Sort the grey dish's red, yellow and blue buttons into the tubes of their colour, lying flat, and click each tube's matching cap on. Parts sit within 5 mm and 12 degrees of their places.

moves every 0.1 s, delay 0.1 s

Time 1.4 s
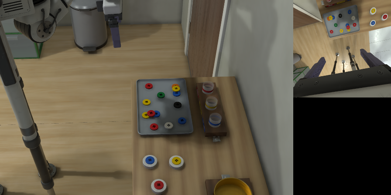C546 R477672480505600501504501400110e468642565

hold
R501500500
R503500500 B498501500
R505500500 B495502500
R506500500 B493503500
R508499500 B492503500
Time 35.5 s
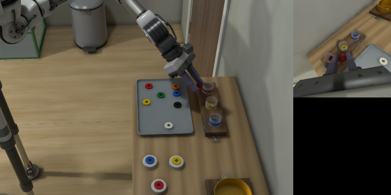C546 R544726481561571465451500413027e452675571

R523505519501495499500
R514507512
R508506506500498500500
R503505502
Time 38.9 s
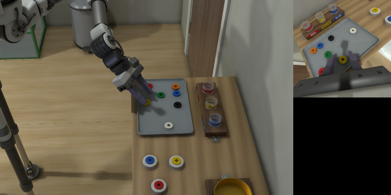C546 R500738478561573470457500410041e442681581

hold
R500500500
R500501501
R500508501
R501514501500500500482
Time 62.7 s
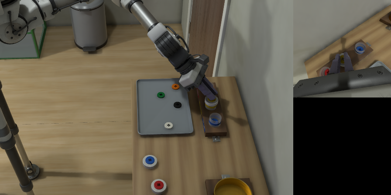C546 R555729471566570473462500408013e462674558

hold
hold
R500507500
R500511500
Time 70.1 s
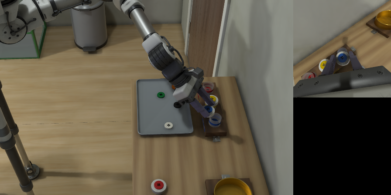C546 R549728455566569471459500409043e466671549

R511502495
R511502495
R509502496
R507501498
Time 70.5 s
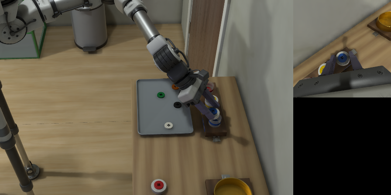C546 R553729453566570471459500409043e468672546

R503501498
R501502499
R500503500
R500503500
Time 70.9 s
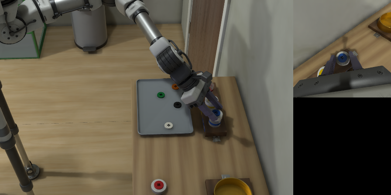C546 R555729452566570471459500409043e469673544

R500504500
R500505500
R500504500
hold
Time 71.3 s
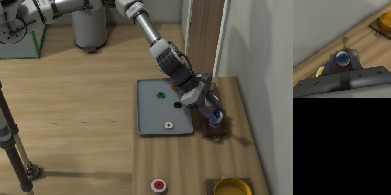C546 R555731452566569471459500409043e469674544

hold
R500498500
R500495500
R499494500
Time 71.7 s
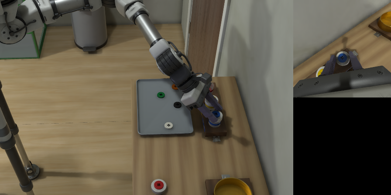C546 R555731452566569471459500409043e469674544

hold
R499501501
R500503501
R500505500
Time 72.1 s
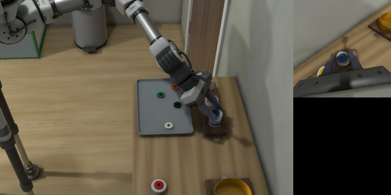C546 R555729452566569471459500409043e469673545

R500506500
hold
hold
hold
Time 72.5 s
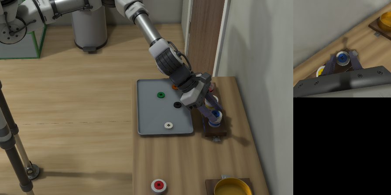C546 R555731452566569471459500409043e469674545

R500499500
R500495500
R501495500
R502497501
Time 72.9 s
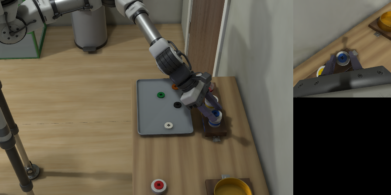C546 R555730452566569471459500409043e469674545

R502501501e500497499
R501503500
R500505499
R499506500
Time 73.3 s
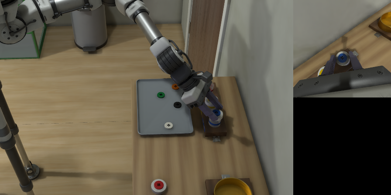C546 R555730452566569471459500409043e469673544

hold
hold
hold
R500498501
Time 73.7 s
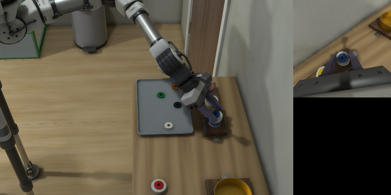C546 R555731452566569471459500409043e469674544

R500494500
R500494499
R499497497
R499501498
